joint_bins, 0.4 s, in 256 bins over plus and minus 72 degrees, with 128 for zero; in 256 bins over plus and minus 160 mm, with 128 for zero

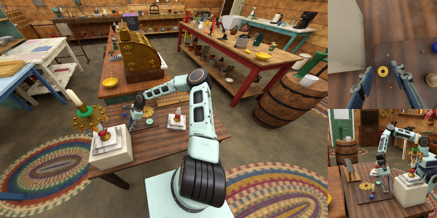R joints 29 73 60 99 -50 39 -54, 505 233 826, -7 45 -89, 99 14 0, 46. Torso joints 388. Base. Camera -4 114 1524, 65 -18 -74, -27 -96 0

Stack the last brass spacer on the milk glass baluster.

127 129 127 127 127 127 128 85 128 128 128 128
